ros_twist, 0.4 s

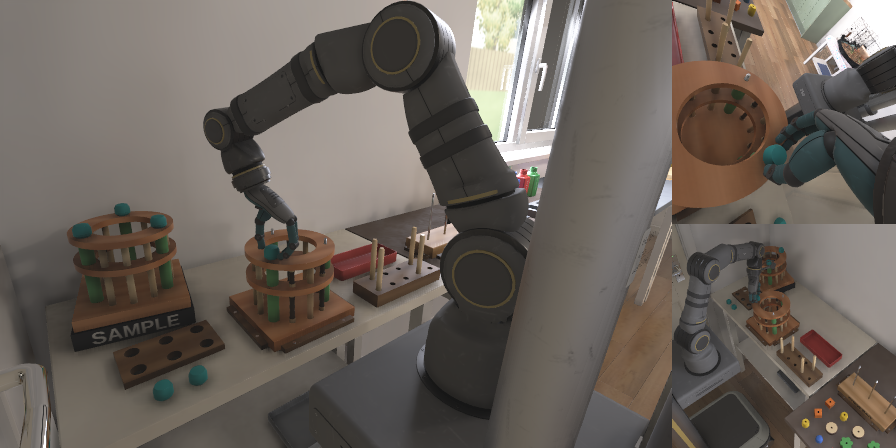R 415 96 173, 18 10 -98, -84 -51 -21, 30, tips 12 18 104, 20 61 105, 5 61 106. Base. Camera -122 392 442, 73 -60 -34, -62 -78 3

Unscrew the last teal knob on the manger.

twist: {linear: {x: 0.001, y: -0.001, z: -0.001}, angular: {x: 0.02, y: 0.00, z: 0.01}}
gripper: {position: 0.021}
thumb: {thumb_x: -0.001, thumb_y: 0.009, thumb_z: 0.000}
index: {index_x: 0.000, index_y: -0.010, index_z: 0.000}
middle: {middle_x: 0.000, middle_y: -0.015, middle_z: -0.002}
cmd_vel: {linear: {x: 0.000, y: 0.000}, angular: {z: 0.000}}
